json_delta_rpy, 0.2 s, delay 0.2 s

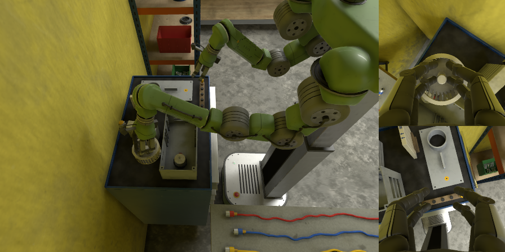R 432 -194 181, 40 -9 -91, -21 -98 1, 47, tips 18 -31 146, 18 32 146, -18 31 146, -18 -32 146. L 642 217 162, 23 25 -94, 55 -83 -8, 14, tips 19 15 147, 18 -15 147, -18 -17 147, -18 17 147. Base. Camera 412 613 926, 5 -55 -83, -100 -5 -3

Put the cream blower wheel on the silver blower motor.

{"left": {"position": {"x": -41.2, "y": -3.0, "z": 3.6}, "rotation": {"roll": 1.3, "pitch": 0.5, "yaw": 4.2}, "middle": {"middle_x": 0.0, "middle_y": 1.0, "middle_z": -1.0}, "ring": {"ring_x": 0.0, "ring_y": -1.3, "ring_z": -1.0}}}
